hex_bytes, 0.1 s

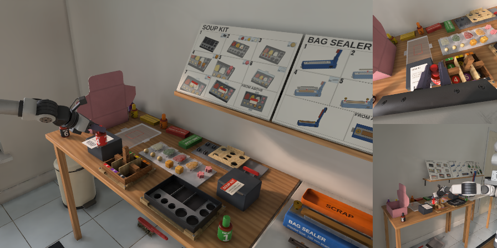R -333 489 930, 58 57 58, 71 -1 -70, 20. Base. Camera 660, 1 44 90, 100 -3 0

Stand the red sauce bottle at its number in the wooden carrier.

7CF8F284A76180B863FEF800800800
